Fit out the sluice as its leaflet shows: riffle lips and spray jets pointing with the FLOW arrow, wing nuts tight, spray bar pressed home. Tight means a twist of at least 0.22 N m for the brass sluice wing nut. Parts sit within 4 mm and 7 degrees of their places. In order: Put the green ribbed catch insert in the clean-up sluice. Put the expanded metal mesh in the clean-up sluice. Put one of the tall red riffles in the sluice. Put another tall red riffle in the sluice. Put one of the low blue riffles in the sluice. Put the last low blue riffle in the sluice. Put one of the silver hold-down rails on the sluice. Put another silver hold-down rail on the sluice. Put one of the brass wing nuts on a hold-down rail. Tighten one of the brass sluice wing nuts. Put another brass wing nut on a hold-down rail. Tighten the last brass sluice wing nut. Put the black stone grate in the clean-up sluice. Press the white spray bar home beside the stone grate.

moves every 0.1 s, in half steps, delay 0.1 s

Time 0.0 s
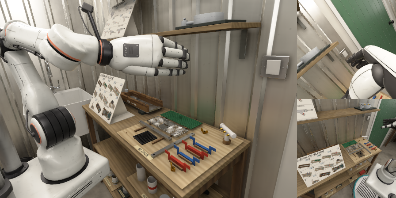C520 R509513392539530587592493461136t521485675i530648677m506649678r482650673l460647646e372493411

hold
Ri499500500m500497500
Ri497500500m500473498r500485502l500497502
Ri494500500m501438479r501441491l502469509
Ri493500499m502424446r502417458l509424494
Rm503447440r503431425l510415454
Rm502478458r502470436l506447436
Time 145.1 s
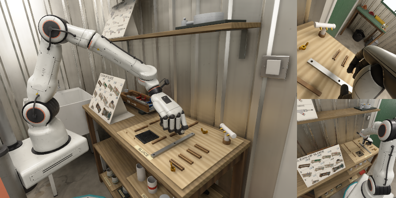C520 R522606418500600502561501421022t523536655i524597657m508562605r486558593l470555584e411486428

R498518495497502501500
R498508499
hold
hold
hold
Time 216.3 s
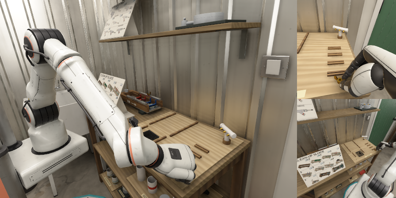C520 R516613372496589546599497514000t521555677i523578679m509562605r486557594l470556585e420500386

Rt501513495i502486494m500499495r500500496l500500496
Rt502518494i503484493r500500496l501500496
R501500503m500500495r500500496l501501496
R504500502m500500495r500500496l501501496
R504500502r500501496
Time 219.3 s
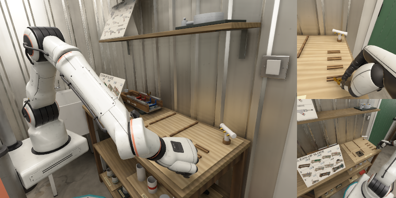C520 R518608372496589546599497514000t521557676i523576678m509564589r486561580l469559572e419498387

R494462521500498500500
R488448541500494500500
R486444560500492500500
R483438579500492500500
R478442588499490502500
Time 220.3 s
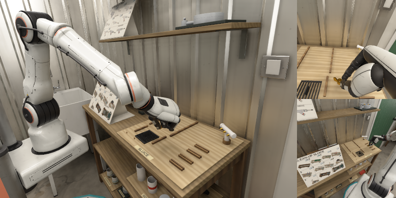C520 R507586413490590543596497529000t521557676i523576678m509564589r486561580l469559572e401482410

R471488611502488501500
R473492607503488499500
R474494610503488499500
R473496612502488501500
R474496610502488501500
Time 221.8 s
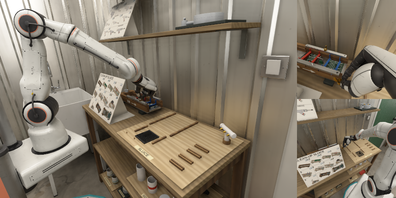C520 R483584502475589539581497559000t521557676i523576678m509564589r486561580l469559572e390479427

R477496609504490500500
R475498608504490500500
R476500602505490498500
R479504595505490498500
R483512574504494500500
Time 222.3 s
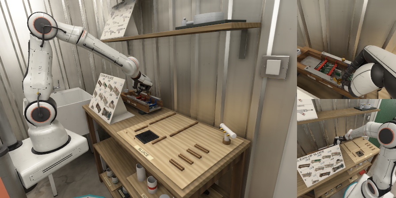C520 R476584531471588538574496567000t521557676i523576678m509564589r486561580l469559572e396481435

R489520548504496500500
R495522524
R499518506t504516495
R501508498
hold
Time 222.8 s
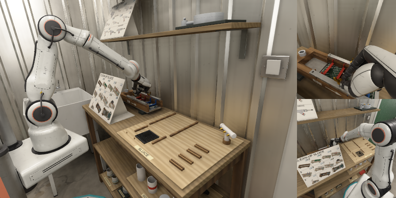C520 R474589538470587538572495569000t522557676i523576678m509564589r486561580l469559572e399483439

hold
hold
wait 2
R500498496
hold
hold
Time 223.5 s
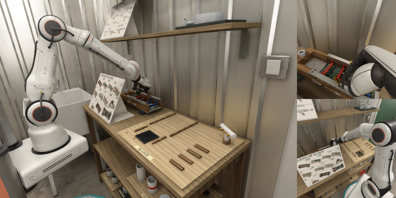C520 R475589537470587539573495568000t522557676i523576678m509564589r486561580l469559572e399483439

hold
R499500497
R498502495502498496500
R498506495
R499508497
R499510497
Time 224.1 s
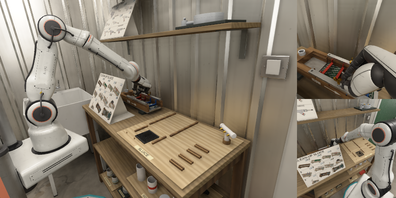C520 R475590537471587539572493569000t522557676i523576678m509564589r486561580l469559572e400483439

R499510497
R498510499
R498510499
R499506497
R501502498
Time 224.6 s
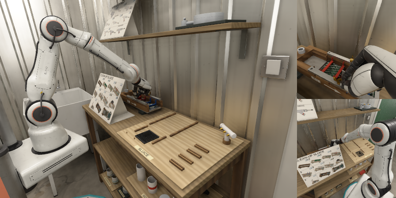C520 R474593537471587539572493569000t522557676i524576678m509564589r486561580l469559572e401483440

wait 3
R499502497
hold
hold
R499504497
hold
hold
R499488497
R499476497
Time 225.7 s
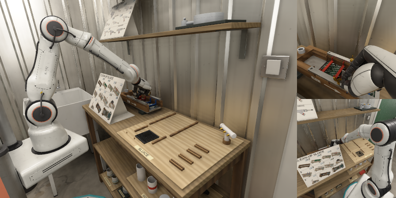C520 R474593537471587539572493569000t522557676i524577678m509564589r486561580l469559572e401483439

R501476498
hold
hold
hold
hold
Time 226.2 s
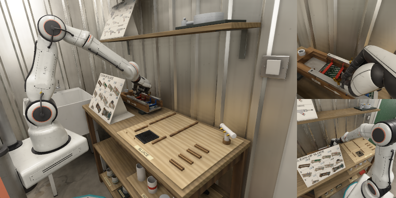C520 R475590536471587539572493569000t522557676i523577678m509564589r486561580l469559572e399482439

hold
R496500498
hold
R498500499
hold
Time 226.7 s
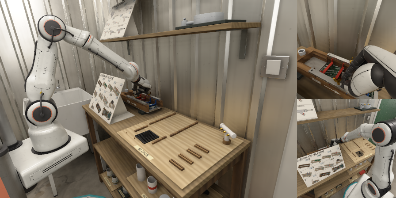C520 R474590537471587539572493569000t522557676i523577678m509564589r486561580l469559572e399483439

hold
hold
R499498497504498502500
R501498498512496504500
R504500497513496505500
R504506497
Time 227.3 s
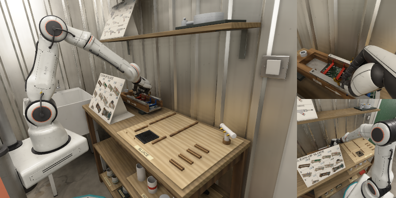C520 R475590537468584543571491570000t522557676i523577678m509564589r486561580l469559572e402483439

R500508500504500502500
R498510499
R498512499
R498510499
R498498499
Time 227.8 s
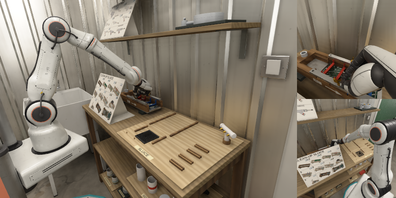C520 R475592537467583545571490570000t522557676i524576678m509564589r486561580l469559572e404484440

hold
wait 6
R499500497
R499504497
R499508497
R499508497
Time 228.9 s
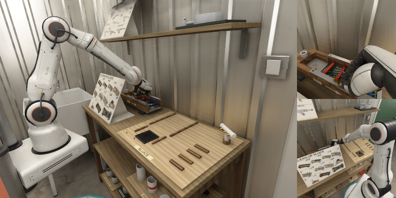C520 R475592537467583545571490570000t522557676i524576678m509564589r486561580l469559572e403484440

R498498499t501516494
hold
hold
R501500498
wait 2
R499488497
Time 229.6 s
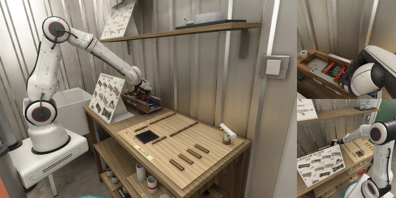C520 R475592537467583544571490570000t522557676i524576678m509564589r486561580l469559572e403484440

R499478497
R501478498
hold
Rt504514495i502489496
Rt502511496i501490496
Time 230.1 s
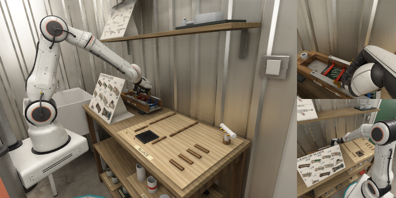C520 R475589536467583544571490570000t520559675i524573677m509564589r486561580l469559572e402483439

R498500499500502500500t501498502i499503502m499497516r500496514l501496512
R500498500504514502500t501499501i499502501
R499498502505520503500t502507498i501494498m500499509r500498508l501498507
R497498501504514502500t503513496i502488496m500501497r500501497l501501497
R498500499t502510497i501491497m500500495r500500496l501501496
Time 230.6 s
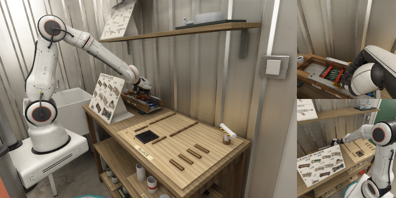C520 R475589537471582550578490562000t520558676i524574678m509562602r486557591l470556582e399482438

Rt502505499i501496499m500500495r500500496l501501496
R498498499t501502499i500499499m500500496r500501496l500501497
R498498499m500501496
R499500497m500501499
R499504497
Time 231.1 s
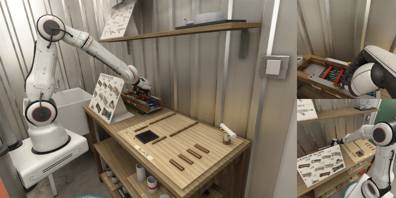C520 R475589537471582550578490562000t520557676i523575678m509563595r486558585l470557577e399482438

R499508497m500500501r499501500l500500501
R498512499i501498500
R498514499t501505499i501496499m500499501r500500501
R498498499m500499502r500500501l501500501
Rr500500501
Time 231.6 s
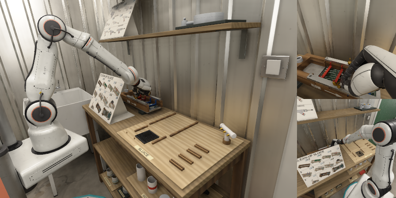C520 R475590536471582550578490562000t522559676i524574677m509562597r486559586l469557578e400482438

Rt499502498m500500501r500500501
Rt500502498i501498499
Rt500502498
hold
Rt500502499i500499500
Rt500495500i499506501m500500502r500499502l500499502
Rt500483501i498517501m500500505r500498504l501498504
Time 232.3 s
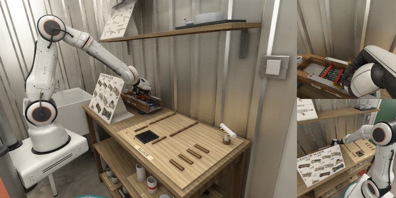C520 R475590537471582550578490562000t521557675i524576678m509562598r486558587l470557579e400482438

Rt500478501i498521500m500500507r500499506l500499506
Ri498518500m500499504r500500503l500500503
Rm500500503r500500503l500500502
hold
hold
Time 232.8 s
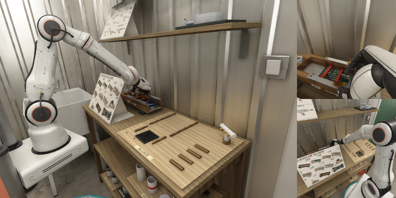C520 R475590537471582550578490562024t521535676i522599678m509561605r486557593l470555584e400482438

Rt500496500i499505500
R498498499497496501500t500491501i499510500
R499498497496490500500t500486501i500514500
R501500498493484501500i500511500
R501500498490480502500
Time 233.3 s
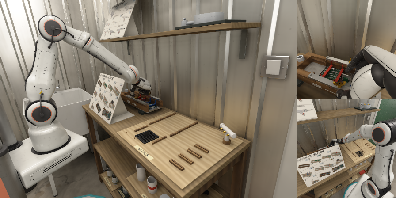C520 R475590536469583546575491566042t521524677i521612678m509562606r486557594l470555585e402483439

R500500496488478501500i500501500
R498500495490478502500t500499500
R499500497490478502500
R499500497488478501500i500499500
R499500497488478501500
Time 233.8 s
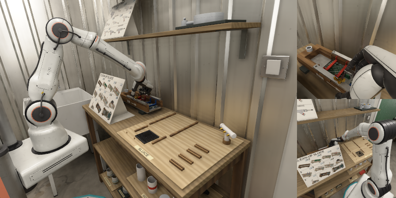C520 R474591535460587530559500580047t521520677i521615678m509562606r486557594l470555585e408486442

R499500497490478502500
R499500497490480502500i500499500
R497500496490480502500
R497500496493484501500
R499500497495488502500
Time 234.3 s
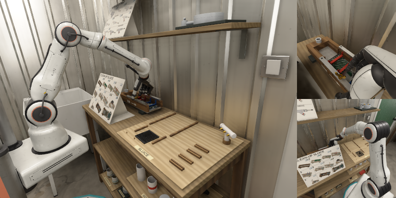C520 R474592534455588513543509590047t521520677i522613678m509562606r486557594l470555585e413490446

R498498499497492501500
R498498499
hold
hold
hold
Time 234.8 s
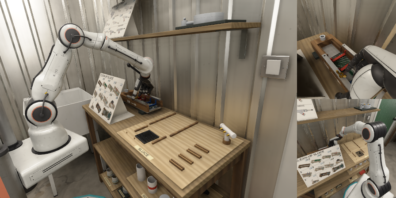C520 R474592533454588509538511592047t521520677i522613678m509562606r486557594l470555585e414491447

hold
hold
R499496497
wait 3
R499500488500498500500
R496500476500494500500
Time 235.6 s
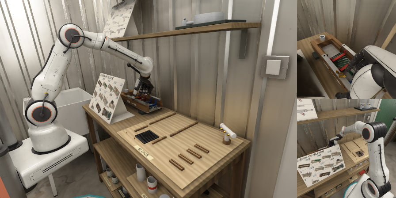C520 R474592533454588509538511592047t521520677i522613678m509562606r486557594l470555585e414491446

R494500468
R489500463
R482500464
R471500468
R463498479i500496499
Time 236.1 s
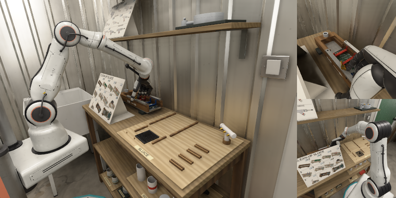C520 R471592524454588508536510593048t521520677i521616678m509562606r486557594l470555585e411488442

R458498495
R461498512
R468500524i501499500
R480500535
R494498539
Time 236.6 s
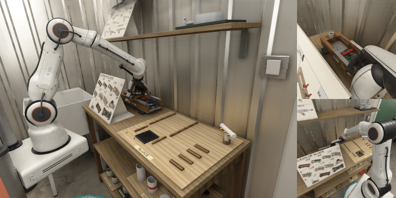C520 R462592527454588508537511592045t521519677i521609677m509562606r486557594l470555585e406486442

R511498537i501503501
R523500530i500505501
R534502517i499506501
R541500503i499505500
R538498486i499505500
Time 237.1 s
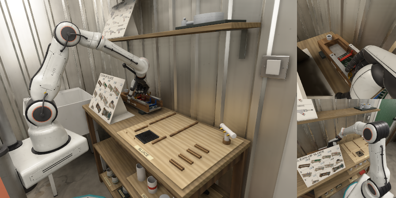C520 R468592534453588507535511593046t521520677i522613678m509562606r486557594l470555585e412489446

R531498473i499503500
R517498462
R504498457
R486498462i499497499
R471500468i499495499
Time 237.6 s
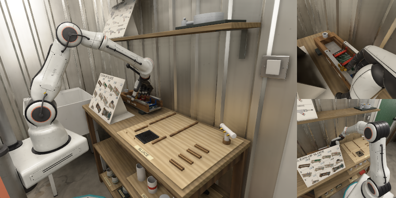C520 R472592525454588508536510593049t521520677i521618678m509562606r486557594l470555585e412489443

R462498481i500494499
R458498495i500494500
R460498513i501495500
R469498527
R482500536
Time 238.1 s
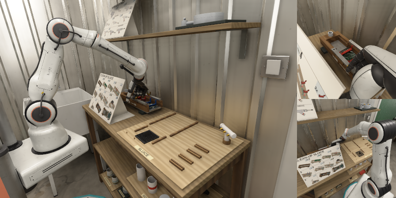C520 R463592526454588508537511592045t521519677i520610677m509562606r486557594l470555585e406485441

R496500538i501501501
R511500537i501503501
R523500530i501506501
R535500515
R542500501i500507500
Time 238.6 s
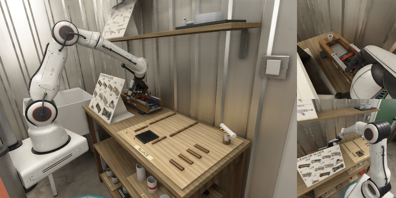C520 R466592534454588507536511593045t522520677i523610678m509562606r486557594l470555585e411489446

R539500484
R530498471i499504500
R515498461
R500498460i498499500
R485498463i499496500
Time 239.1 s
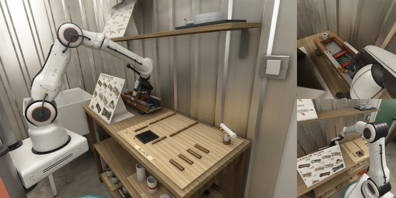C520 R473593527454588508536510593050t521520677i521619678m509562606r486557594l470555585e413489444

R471498470i499494500
R462498483i500493500
R457500496i501493499
R462500514i501495499
R470498528
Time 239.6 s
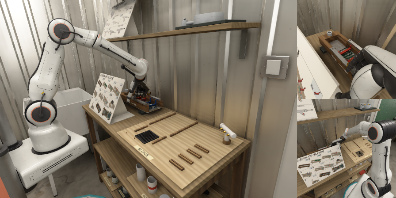C520 R464593524454588508537510592046t521519677i521611677m509562606r486557594l470555585e407486441

R482498536i501499500
R496498538i501501501
R513500536i501503501
R529502528i500506501
R538500513i500507500
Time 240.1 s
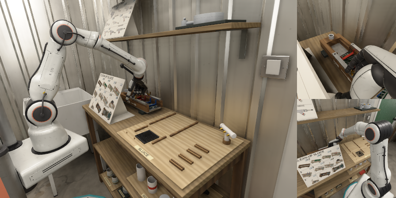C520 R465593533454588507536511593044t522520677i522608678m509562606r486557594l470555585e409488446

R541500498i499507500
R536498482
R529498470
R514498460
R499498457i499498500
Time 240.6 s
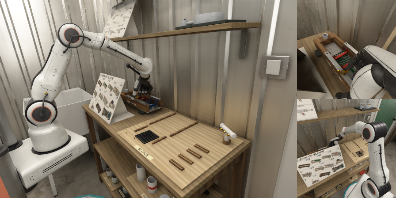C520 R473593529454588508536511593049t521520677i522618678m509562606r486557594l470555585e414490445

R483498462
R470498471i499495500
R461498485i500494500
R458498499i500494500
R461500516i501495499
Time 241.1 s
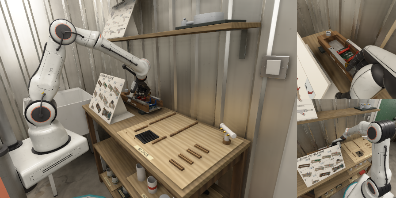C520 R466593523454588508537510592047t521519677i520613678m509562606r486557594l470555585e407486441

R470500529
R486498538
R497498537i501502501
R502500523i501504501
Ri501506501
